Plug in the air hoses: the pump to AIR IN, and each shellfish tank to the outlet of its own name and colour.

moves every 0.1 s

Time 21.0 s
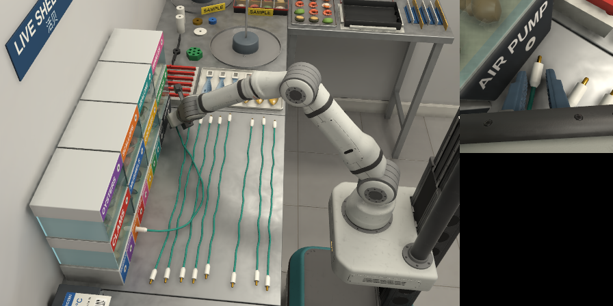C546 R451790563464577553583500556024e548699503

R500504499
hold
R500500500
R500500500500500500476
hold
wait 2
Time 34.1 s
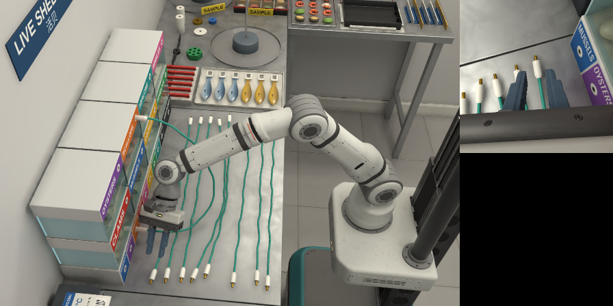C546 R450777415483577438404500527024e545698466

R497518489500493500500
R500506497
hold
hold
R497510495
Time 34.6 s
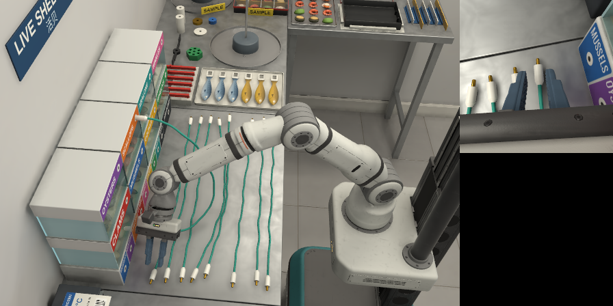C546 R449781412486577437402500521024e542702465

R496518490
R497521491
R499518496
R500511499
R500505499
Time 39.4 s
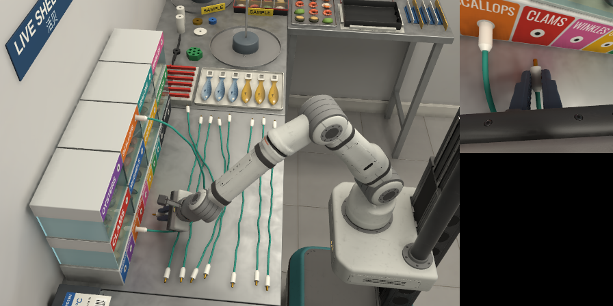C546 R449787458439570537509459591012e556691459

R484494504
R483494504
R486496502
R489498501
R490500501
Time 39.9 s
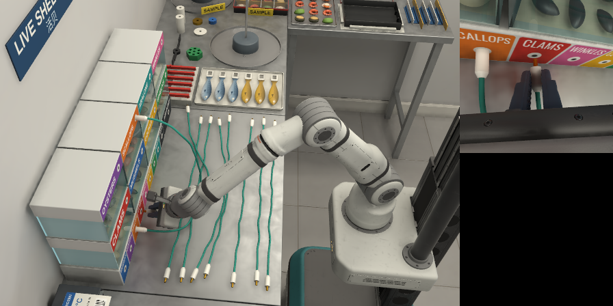C546 R441785459439570537508459591012e552694460

R489499501500500501500
R488499501500500502500
R484500502500499503500
R482500502
R481500503500498504500
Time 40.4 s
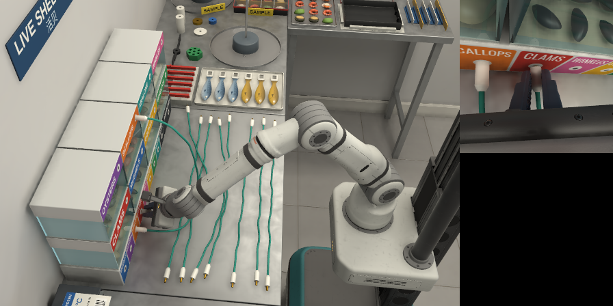C546 R438785459439570537509459591013e549697459

R484500502
R484500502
R486500502
R494500501500499501500
R503500501500500500500
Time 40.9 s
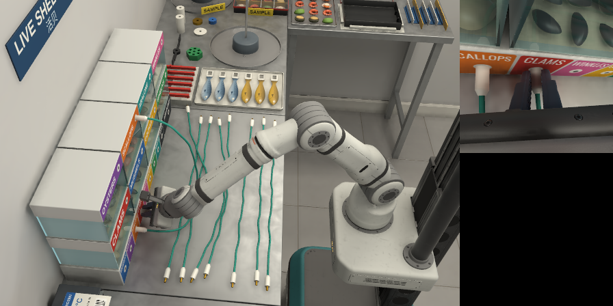C546 R437785459439570537509459591012e549697459

R504500500500500499500
hold
R504500500
hold
hold
R501500500
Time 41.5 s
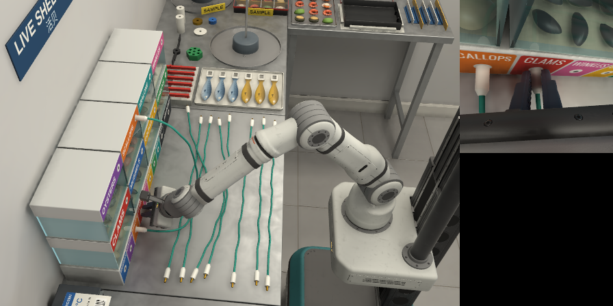C546 R437785459438570537509459591012e550696460

R499500500500501499512
hold
R499500500500500500500
hold
hold
R501500500
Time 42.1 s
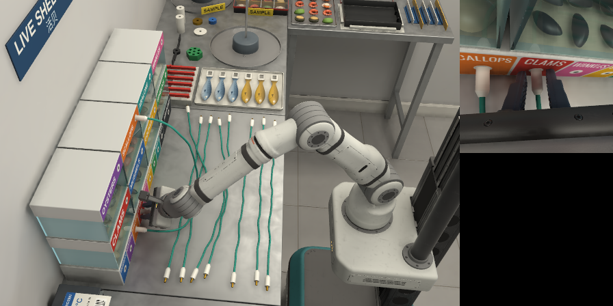C546 R437785459439570537509459591024e549697459

hold
hold
hold
R503491496
R508482492500499500500
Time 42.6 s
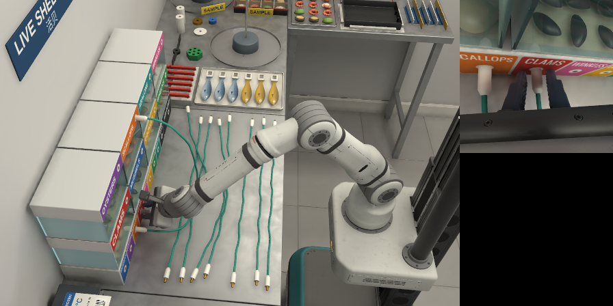C546 R438782458439570537509459591024e550696459

R514479488499495500500
R518481487497490499500
R520484487496485498500
R521486487495483498500
R519488486494483498500
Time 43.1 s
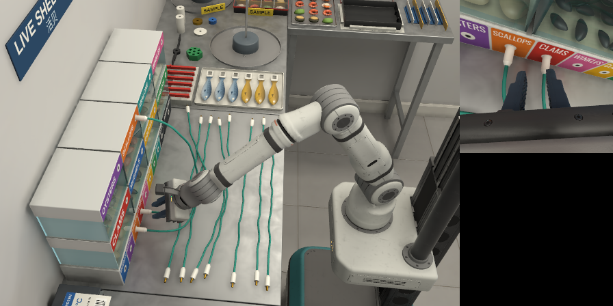C546 R448773451434573518487466593024e562686463

R517490485494482498500
R514491484494482497500
R512492482494483497500
R510494481494483497500
R509495481494484497503
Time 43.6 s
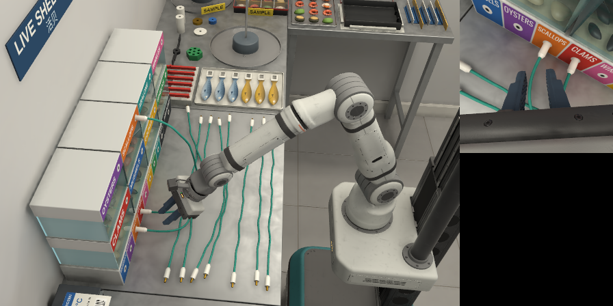C546 R455769442437576488456477587024e571681468

R508497480494484496500
R507499477494483496500
R506502476494482496500
R505504476495481496500
R504507476495481496500
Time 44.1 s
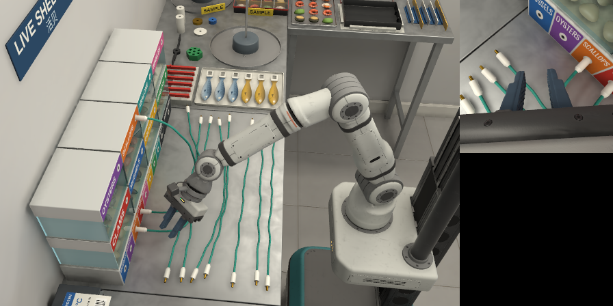C546 R458770429451578461429490570027e569682469

R504509476495482497500
R503513476496482497500
R503516476496482496500
R502520477497484496500
R501522479498486497500
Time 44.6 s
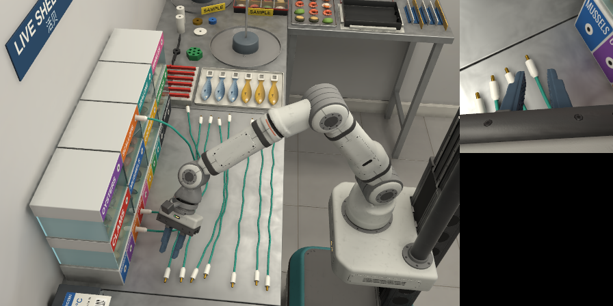C546 R459778417471577443410499545027e558689467

R500515486498491499500
R500506494
hold
hold
R498502498500497500497
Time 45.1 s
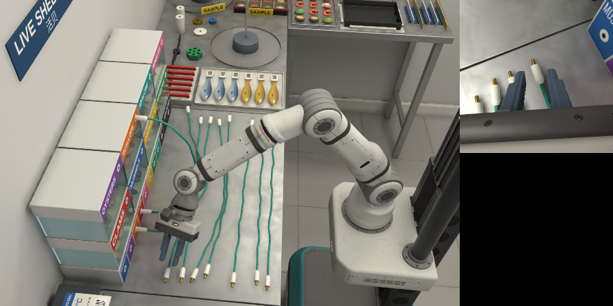C546 R459781414474576441408500539027e554692465

R497504495500494500500
R497507492500491499500
R497508491500490500500
R498512494500493500500
R499515497500496500500
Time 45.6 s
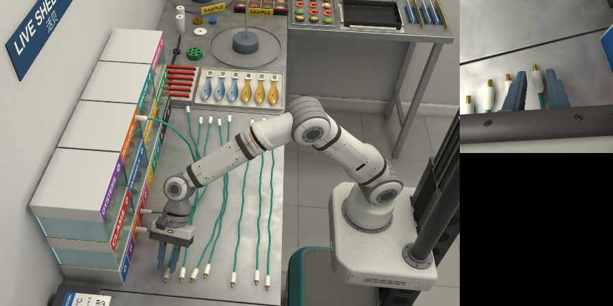C546 R458786410484577438403500526024e547697464

R500515499
R500514500
R500509500
R500504500
hold
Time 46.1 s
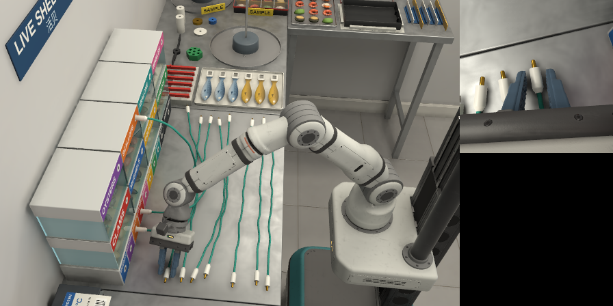C546 R457791410484576438403500525024e545699463

hold
R501500500500500500476
hold
hold
hold
hold
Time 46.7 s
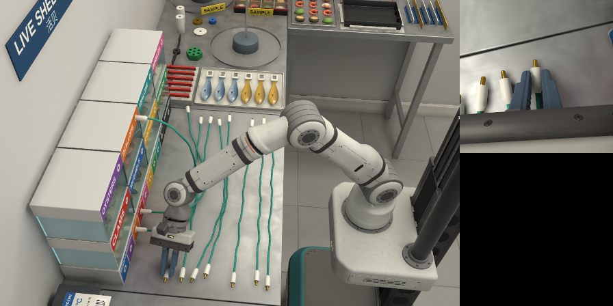C546 R458791410484576438403500525012e545699463

hold
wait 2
R501491503500504499500
R503481506499508498500
R504474510498513497500
R503474513498517495500
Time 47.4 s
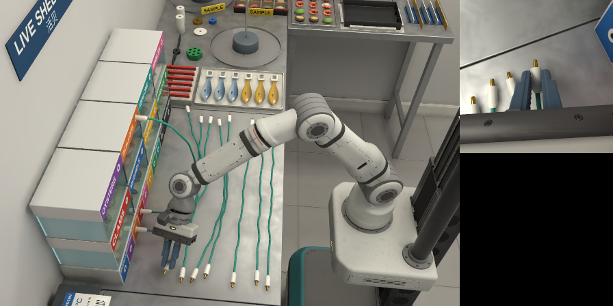C546 R459783413478576439408504539012e550695465

R502475514497518494500
R501476514497518494500
R498479513497518493500
R496482512497518493500
R495487510496518495500
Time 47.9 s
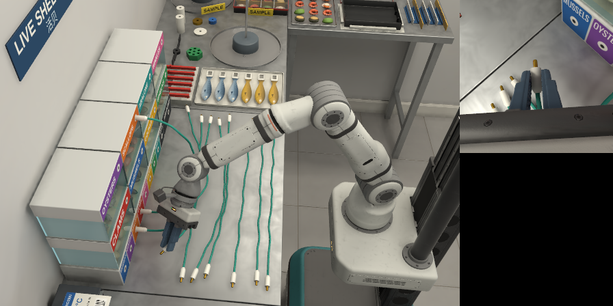C546 R458772420467576444427518566012e559688468

R495491508496518496500
R495496507496518496500
R494500505495518496500
R494504504495518497500
R494506504496519498500
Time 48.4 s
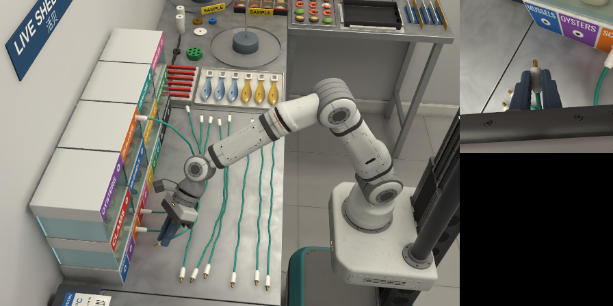C546 R455771423454574451455528585012e562686468

R494509503496519498500
R494511502496519499500
R494514501496518499500
R493515501496518500500
R492517501496519500500
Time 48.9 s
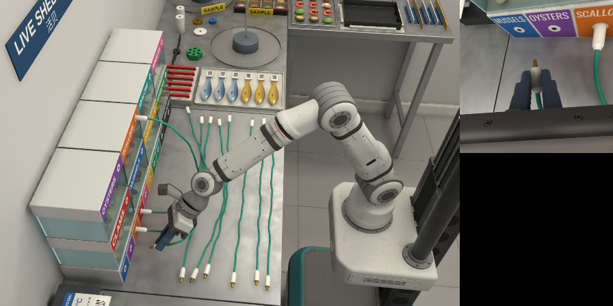C546 R451779424440572464487536592012e562686465

R491518501496519500500
R488517501497517501500
R486516501498513501500
R490509500498508501500
R497502500499503500500
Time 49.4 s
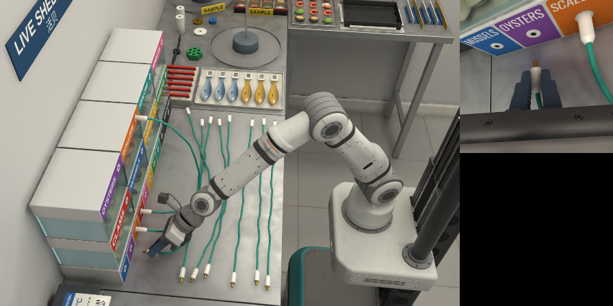C546 R445786425433570475509541591012e556691461

hold
hold
R492498503
R484495505
R483496505
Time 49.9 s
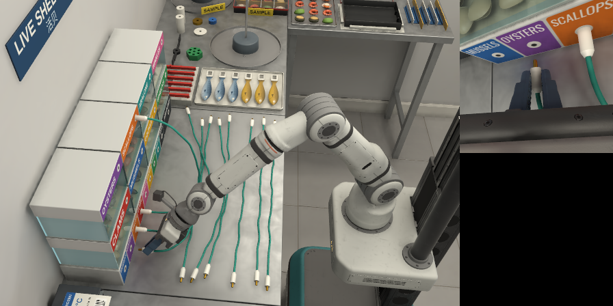C546 R441785426433570475509541591012e555692461

R486498503
R489499501
R489499501
R489500501500501501500
R488500501
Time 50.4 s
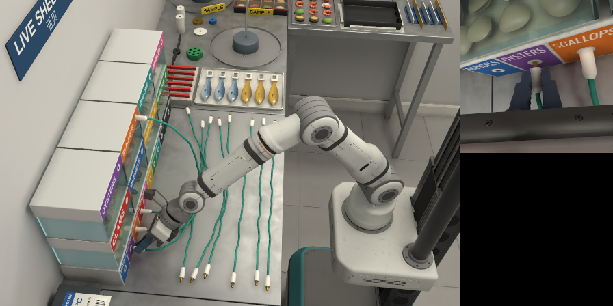C546 R436785427433570476509540591012e551694461

R484500502500501503500
R481500502500501504500
R480500502500502504500
R480500502
R483500502
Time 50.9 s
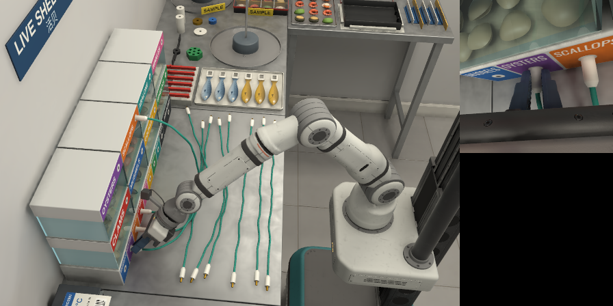C546 R434784427433570476509540591012e549696461

R485500502
R493500501500501502500
R501500501500500501500
R502500500500500500500
hold
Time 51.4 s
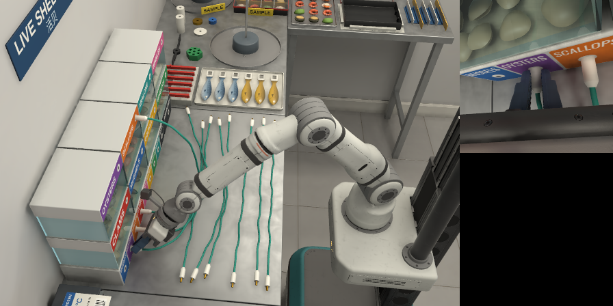C546 R434784427433570476509541591012e550695461

R502500500
hold
hold
R500500501
R498500501500500500512
hold
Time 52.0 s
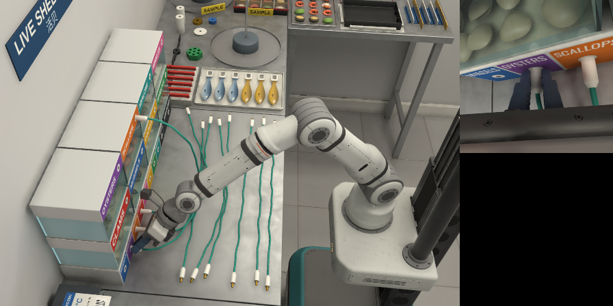C546 R434784427433570476509541591019e550696461

R499500500
R501500500
hold
hold
hold
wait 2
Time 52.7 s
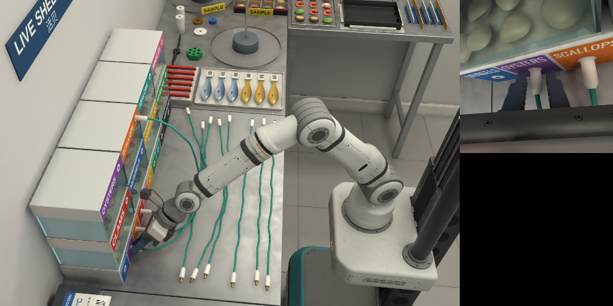C546 R434785427433570476509540591024e550696461

R505491503
R510483506500499500500
R516478506501495500500
R519479504502490500500
R521481501503485501500
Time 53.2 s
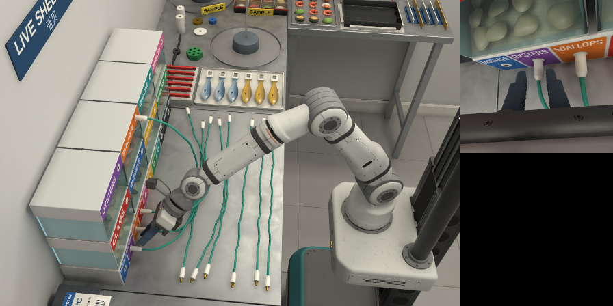C546 R441775429435570470500539592024e556690464

R522484498504482501500
R520488497505482501500
R518491497506482501500
R517492496505482502500
R516494496505482502500
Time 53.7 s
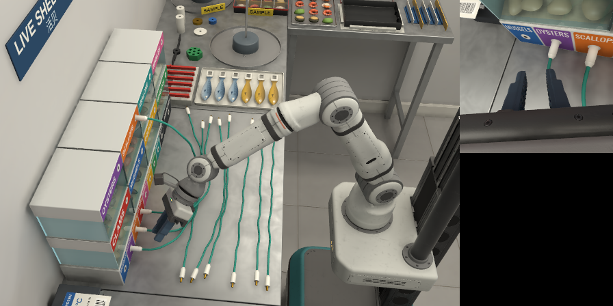C546 R451770427445571456467530590024e563685468

R514496496505482502500
R512498497505482503497
R511499496505482503500
R511500496505482503500
R510502496504482503500
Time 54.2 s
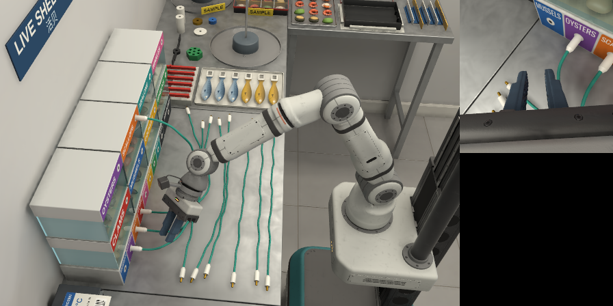C546 R458769425458573447437519576021e564684470

R510503496504482503500
R509504495504482503500
R509505494504482503500
R509506494503482504500
R509507494503482504500
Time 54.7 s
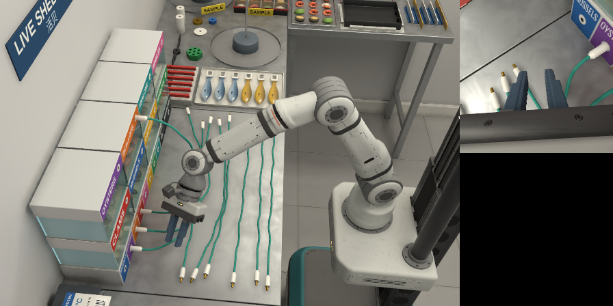C546 R463771422472575440415509551021e561686470

R509508494503482503500
R509509493503481503500
R509510491502481503500
R509512490502482503500
R508515489501484503500
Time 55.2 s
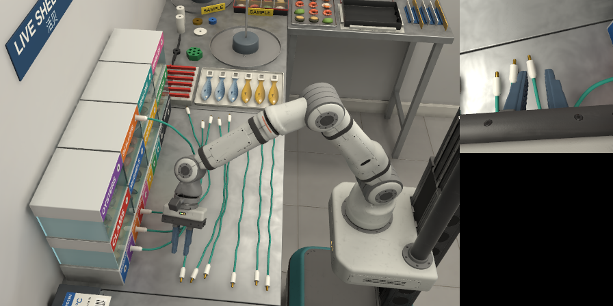C546 R467777418489576437402502520021e556690469

R507516488501488502500
R503510492501493501500
R501503497
hold
hold
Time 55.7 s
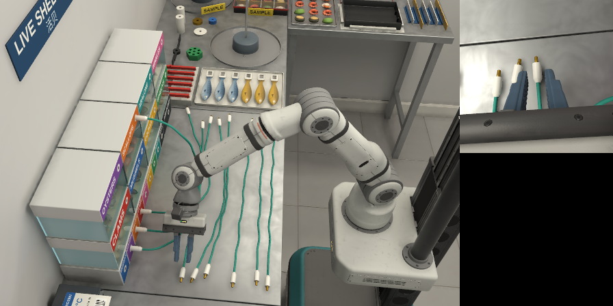C546 R469781415493577436401500511021e553692467

R500506495
R499512491
R499516490500499500500
R499516493
R500515496
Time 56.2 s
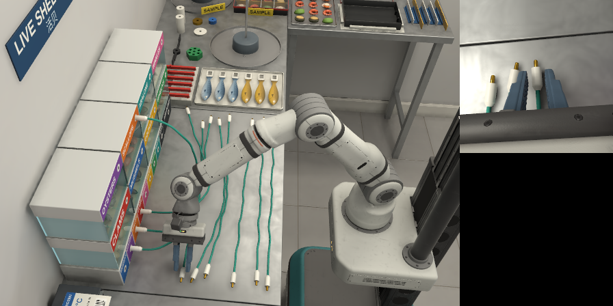C546 R468788411494577436401500510021e550695465

R500512498
R500508499
R500504500
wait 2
R500500500500500500479
hold
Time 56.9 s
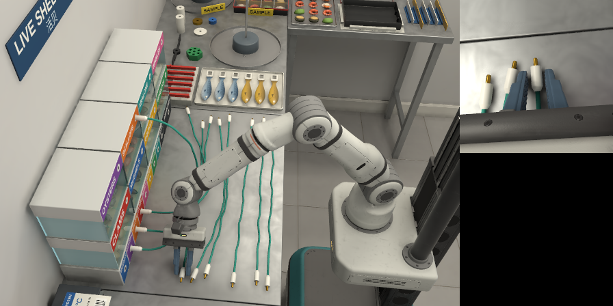C546 R468791411494577436401500510021e548696464

hold
hold
hold
hold
hold
hold
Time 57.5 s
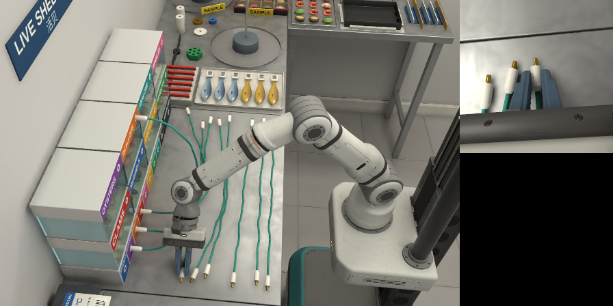C546 R468791411494577436401500510013e548696464

R498493500500504500500
R496486499500509500500
R496484497500513500500
R494487497500517501500
R494489497500519501500
